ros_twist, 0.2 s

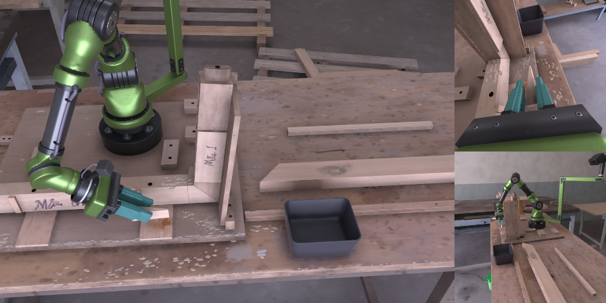R 290 -192 81, 57 57 -59, 71 -70 0, 25. Camera 838 -536 834, -49 54 -68, 75 66 -1

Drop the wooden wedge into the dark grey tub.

twist: {linear: {x: 0.003, y: 0.002, z: 0.011}, angular: {x: 0.00, y: 0.00, z: 0.00}}
gripper: {position: 0.000}
